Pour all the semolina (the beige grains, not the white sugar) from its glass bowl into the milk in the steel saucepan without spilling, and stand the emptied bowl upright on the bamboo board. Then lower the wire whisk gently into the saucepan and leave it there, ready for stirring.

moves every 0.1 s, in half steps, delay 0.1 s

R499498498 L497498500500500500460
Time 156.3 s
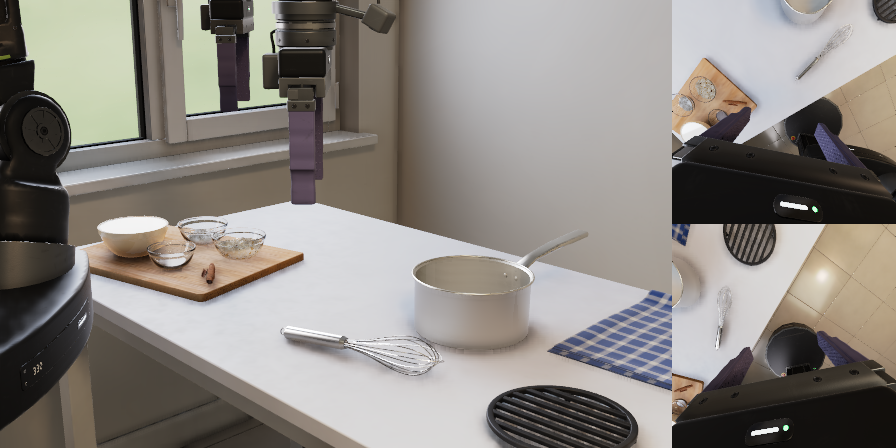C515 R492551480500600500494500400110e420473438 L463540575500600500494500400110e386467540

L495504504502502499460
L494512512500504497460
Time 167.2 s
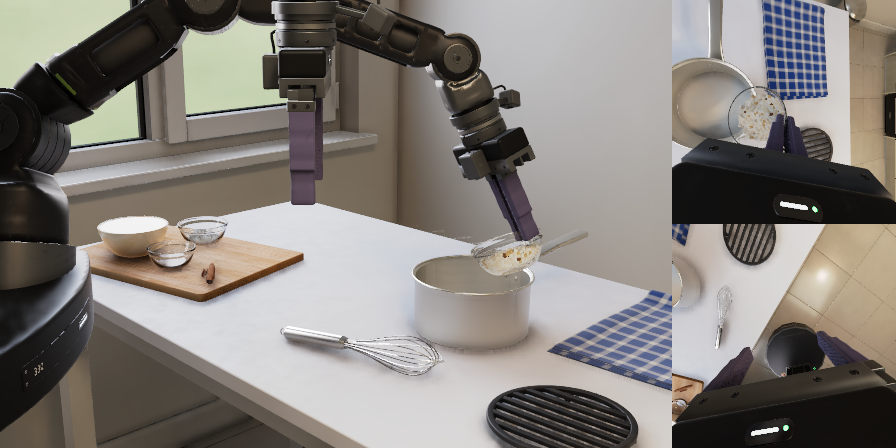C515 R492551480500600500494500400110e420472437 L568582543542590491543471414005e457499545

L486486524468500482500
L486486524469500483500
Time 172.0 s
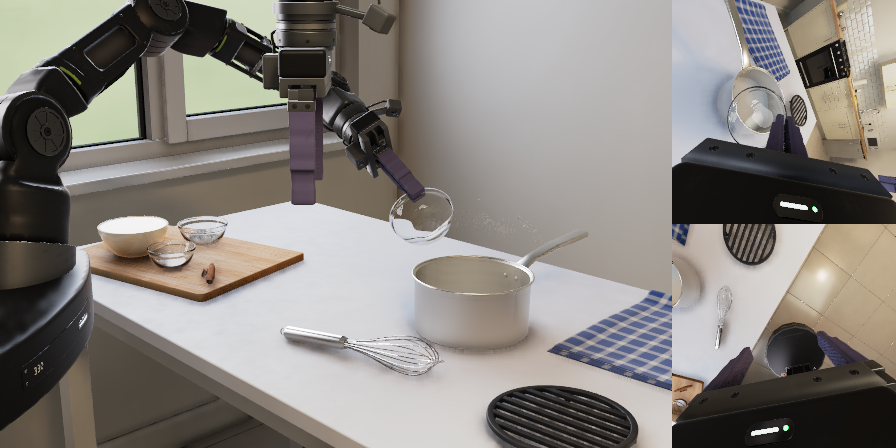C515 R492551480500600500494500400110e420473437 L531578587553554435481432429005e428507593

L404516562530512499500
L404516562530512499500
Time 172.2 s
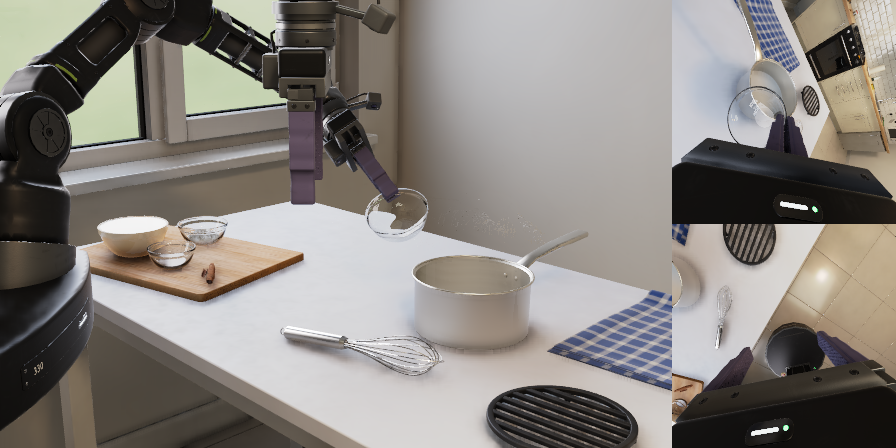C515 R492551480500600500494500400110e420473437 L521580594551561439477442422005e423502593

L407516563532510498500
L407518563532510498500
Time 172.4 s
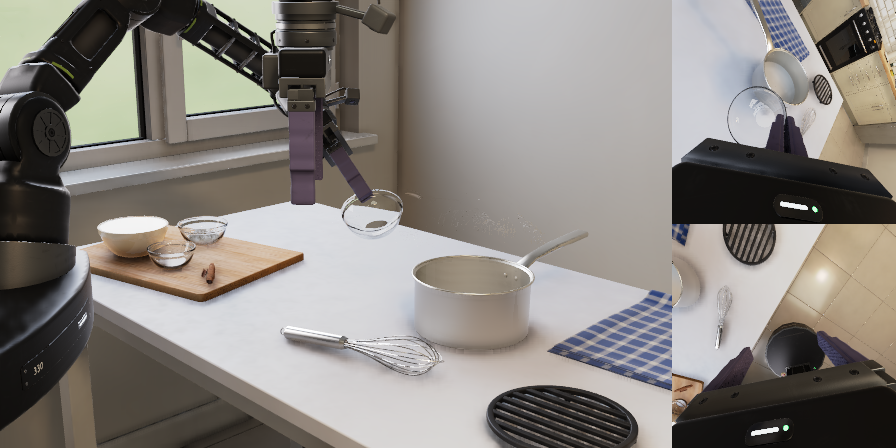C515 R492551480500600500494500400110e420473437 L511582601548568445474451417005e418498592

L407520563532510498500
L407522563530512499500
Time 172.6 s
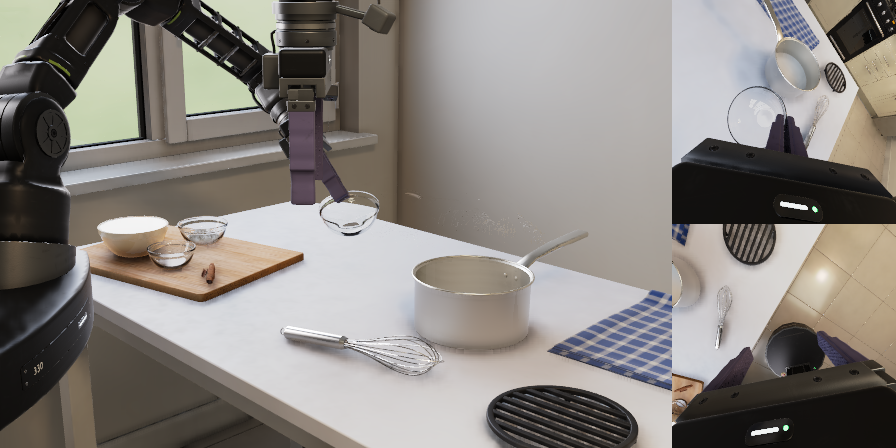C515 R492551480500600500494500400110e420473437 L501584608547574452470462412005e414494590

L407522563530512499500
L408524564532510498500
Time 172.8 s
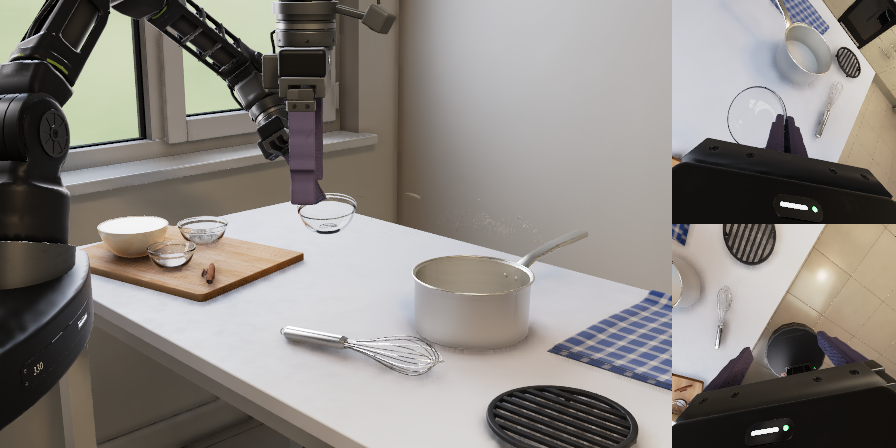C515 R492551480500600500494500400110e420473437 L493586614546578457468470410005e410492589

L410524563532510498500
L408522564532510498500
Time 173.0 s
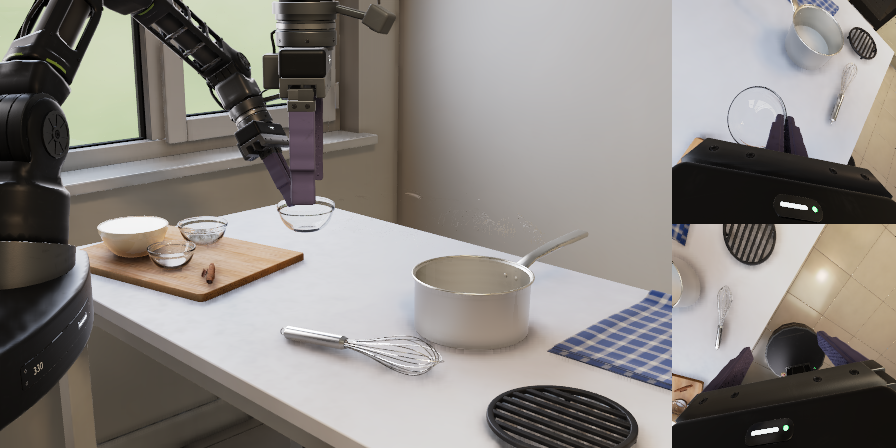C515 R492551480500600500494500400110e420473437 L481590623545583467463483409005e407489588

L408522564532510498500
L410522560532510498500
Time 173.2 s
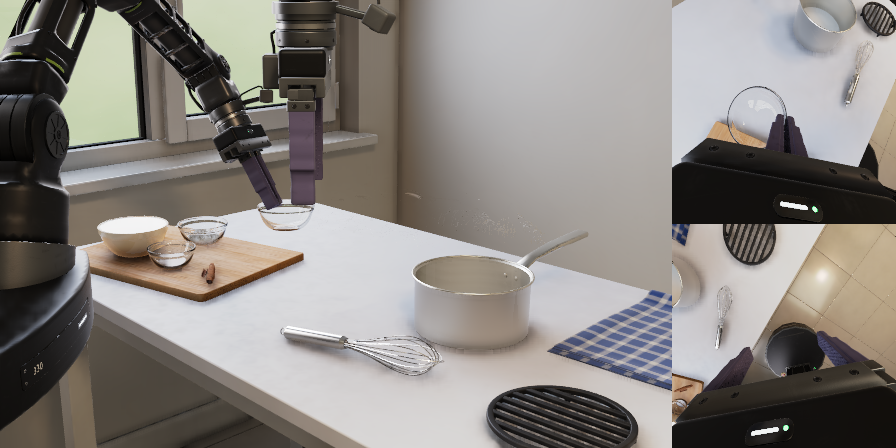C515 R492551480500600500494500400110e420473437 L471593630544586475459495409005e404488587

L419528556530508499500
L430536550530508499500
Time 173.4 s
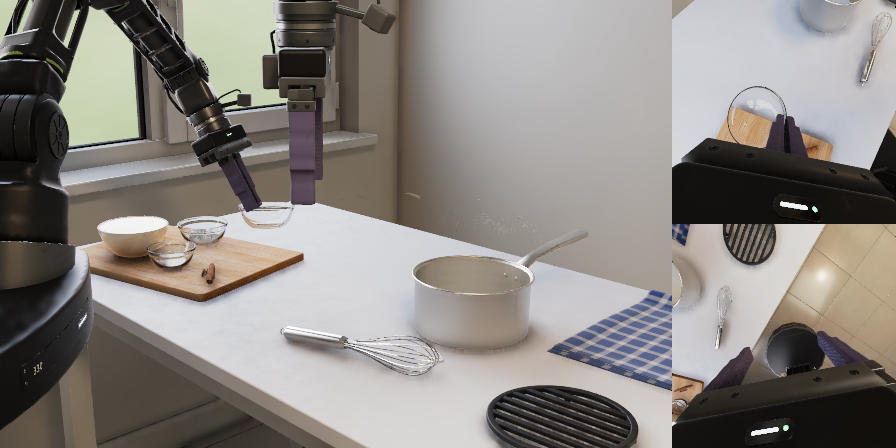C515 R492551480500600500494500400110e420473437 L461596637544588484455506411005e401487586

L446546537527508499500
L461552528526508498500
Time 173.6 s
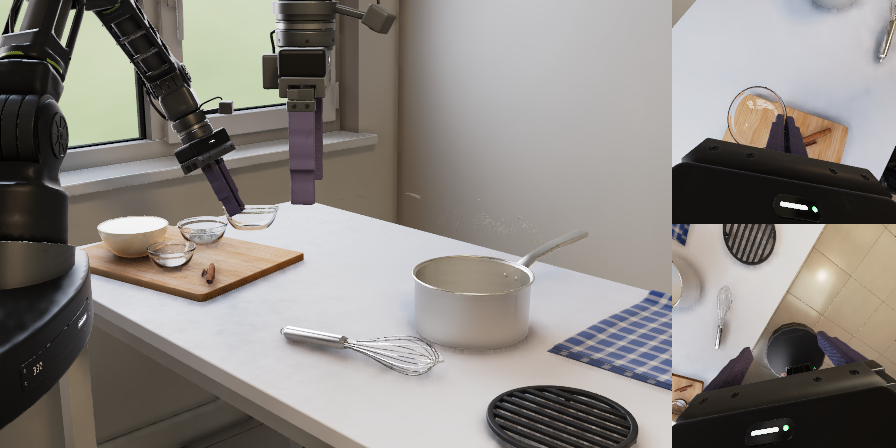C515 R492551480500600500494500400110e420473437 L453600643544589492452516413005e399487586

L476554518522506498500
L486550508517504499500
